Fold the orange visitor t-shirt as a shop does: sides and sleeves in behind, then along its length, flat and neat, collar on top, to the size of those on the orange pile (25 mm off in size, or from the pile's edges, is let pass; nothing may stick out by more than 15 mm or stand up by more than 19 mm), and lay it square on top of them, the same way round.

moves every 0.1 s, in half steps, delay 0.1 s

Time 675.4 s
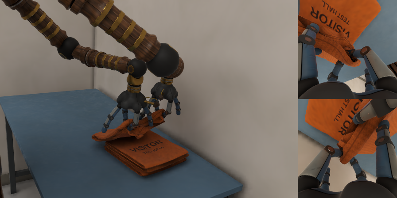C517 R524626592492599512447485584002t500488676i623500675m500510674r384500677e512538481 L487628555492599512546515413005t500512675i616500677m501488674r384500677e406552604

R528496472500506500500 L520496480
R505496491 L505496493499502497500
hold
R495498502 L494498504
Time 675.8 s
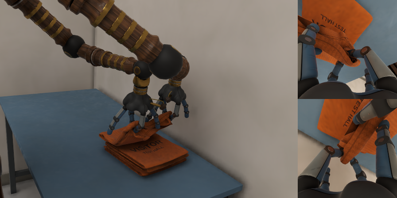C517 R532626585493599513451485586002t500488676i623500675m500510674r384500677e513538476 L493628550493599513543515411005t500512675i616500677m500488674r384500677e412549600

hold
hold
R499498497
hold
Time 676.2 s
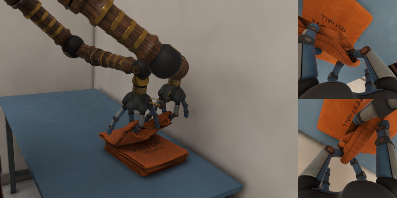C517 R531626585493599512451486586002t500488676i623500675m500510674r384500677e513538476 L493628550494599513543514411005t500512675i616500677m500488674r384500677e411549600

hold
hold
hold
R513484482498502499500 L513486483
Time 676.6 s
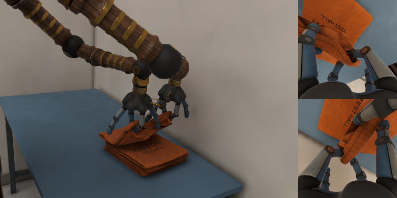C517 R532626585493599512451486586002t500488676i623500675m500510674r384500677e513538476 L493628550494599513543514411005t500512675i616500677m500488674r384500677e411549600

R530468460499504497500 L529472464498502499500
R537460452499506497500 L534464455496504499500
R537460452496508499500 L534462455497504497500e542472475
R536458456496508499500 L533458457e543468476
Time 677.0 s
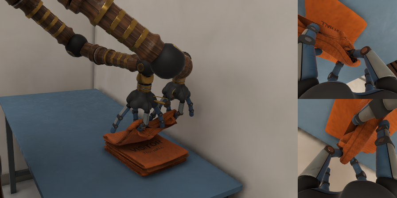C517 R537621578495599512454487588002t500488676i623500675m500510674r384500677e515536469 L498623544494599511541513410005t500512675i616500677m500488674r384500677e417547596

R533454459496508499500 L532454461497502497500e542470473
R532450461496508499500 L529450462494502498500
R532442461496510499500 L531444463494502498500
R531438463494512498500e520466482 L530440460496502499500
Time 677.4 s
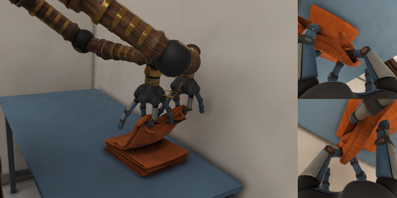C517 R546611568496599510459490591002t500488676i623500675m500509674r384500677e518532462 L507613535496599509540510409005t500512675i616500677m500488674r384500677e425540591

R529436462494510500500e521462484 L530436460497502497500
R529436464494508500500e518464487 L529436464495502496500
R527438468494506498500e516466491 L527438468494500498500
R525440469493502497500e517464496 L525440469494500498500
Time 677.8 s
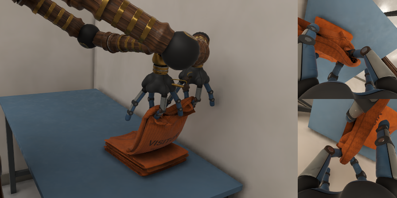C517 R554597560498600506467493594002t500488676i623500675m500509674r384500677e522525456 L514600526498600506539507408005t500512675i616500677m500488674r384500677e433533586

R522444470492500499500e516464497 L523444468493500497500
R514462480492500499500 L517462479491500495500
R505486491493500497500 L505488491493500495500
R494518504493500497500 L494520504493500497500
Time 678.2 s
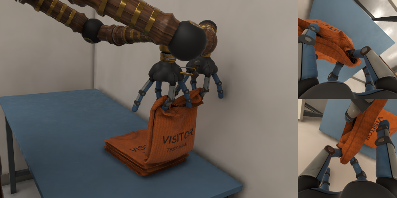C517 R559586553500600501468499595002t500488676i623500675m500509674r384500677e525517454 L520589519500600500539500408005t500512675i616500677m500488674r384500677e437528582

R487542512493500497500 L486542514493500497500
R479544522494498498500 L479544522494500498500
R471532532494496498500 L470534529494500498500e471526532
R460526543493492497500 L461526541495500496500e461528545
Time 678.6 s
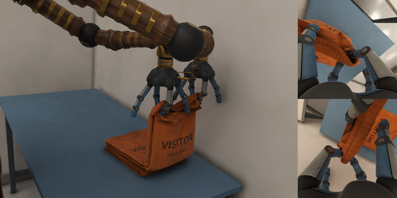C517 R557594556501600496467504594002t500488676i623500675m500509674r384500677e524520461 L518597522502600496539495408005t500512675i616500677m500488674r384500677e431535588

R450524552493490495500 L453524551493500497500e449536549
R450528554495490496500 L452528552492500499500e444540545
R450536552494490498500 L453536551494500498500e445538539
R453544551493492497500 L454544547494500498500e442540536
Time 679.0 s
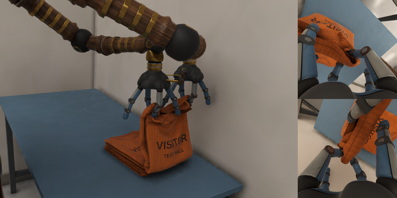C517 R547601567504600491460510591002t500488676i623500675m500509674r384500677e522522474 L508604533504599491538490408005t500512675i616500677m500488674r384500677e417544599

R453548551493492495500 L456548548493500497500e437540532
R454550549495494496500 L456552549494500500500m500529478e436538527
R454550547495494496500m500470476 L456550549494500500500t500479485e438534523
R454552547495494496500 L457552546494500498500e435534520
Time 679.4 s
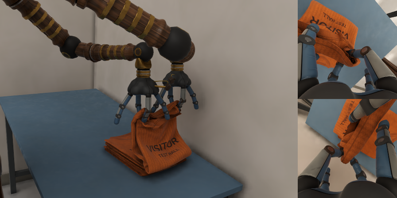C517 R538611577506599486456515589002t500488676i623500675m500509674r384500677e519525484 L500614543506599486538485409005t500512675i616500677m500488674r384500677e406552604

R456554548495496496500 L458554544494500498500e434532516
R458554544495496496500 L460554543494500498500e440530511
R461550541495496496500 L463550541494500498500e443526508
R464544538497498497500 L465544536496500499500e450520507
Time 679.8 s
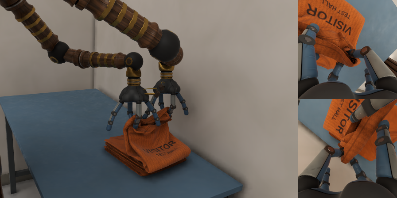C517 R529624587509598482453521586002t500488676i623500675m500509674r384500677e512529499 L491626552508598481538480410004t500512675i616500677m500488673r384500677e390560608

R468540535497500497500 L468538533496498499500e459516506
R470536529 L472536530e464512504
R472532528499500497500 L475532527498500499500
R476528525 L478528524
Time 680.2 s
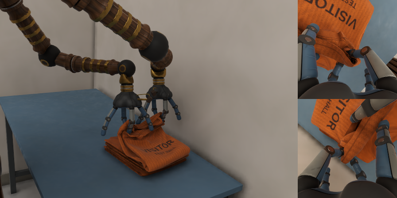C517 R522634595511597478453524585002t500488676i623500675m500509674r384500677e504531512 L485636560509597478538476411004t500512675i616500677m500488673r384500677e379564609

R476528523499498497500 L477528521498500499500
R480524520 L480522520498500499500
R481518516501500498500 L483518517
R488508508 L488510508
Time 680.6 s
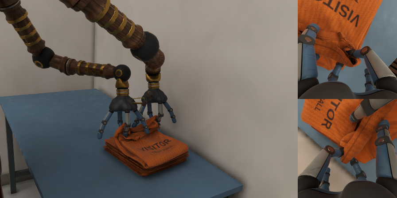C517 R518641601512597477453526584002t500488676i623500675m500509674r384500677e496533521 L480642565510597477537474411004t500512675i616500677m500488673r384500677e372567609

hold
hold
hold
hold
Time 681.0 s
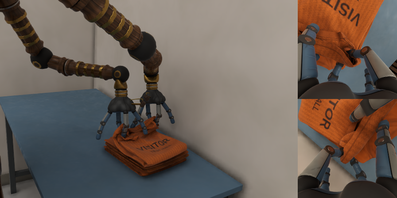C517 R516642602513597477454526585002t500488676i623500675m500509674r384500677e494533522 L479643567510597477537474411004t500512675i616500677m500488673r384500677e371567608

R499498497
hold
L499500497
hold
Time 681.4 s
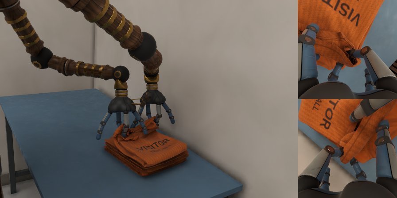C517 R516642602513597477453526585002t500488676i623500675m500509674r384500677e494533522 L479643567510597477537475411004t500512675i616500677m500488673r384500677e371567608

L499498497
hold
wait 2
L499498497
R500498496 L500498496 B500501500
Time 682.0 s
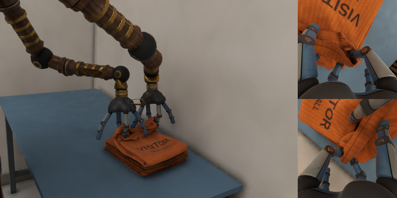C517 R517642602513597477453526585002t500488676i623500675m500509674r384500677e494533522 L479643566510597477537475411004t500512675i616500677m500488673r384500677e371567608

R500498494 L500500496 B500502499
R500498494 L500500494 B501503499
R501498492 L503498493 B501504499
R503498493 L503498493e511494504 B501505499
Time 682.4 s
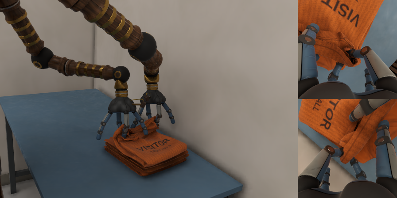C517 R517642602513597477454526585002t500488676i623500675m500509674r384500677e494534522 L480643566510597477537475411004t500512675i616500677m500488673r384500677e372567609

R504498491 L501498492e511494504 B501506499
R502496490500498500500 L502498488498498499500e511498500 B501507499
R502496488 L505498487 B501508498
R503498486 L505498487 B502509498
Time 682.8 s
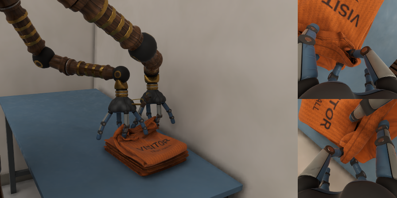C517 R517642602513597477453526584002t500488676i623500675m500509674r384500677e495534522 L479643566510597476538474411004t500512675i616500677m500488673r384500677e372567611

R506498485 L506498485 B502509498
R505498487 L506500485 B502510498
R506498483500498500500 L506500483 B502511498
R505498481e508496495 L506498483500498500500 B502511497
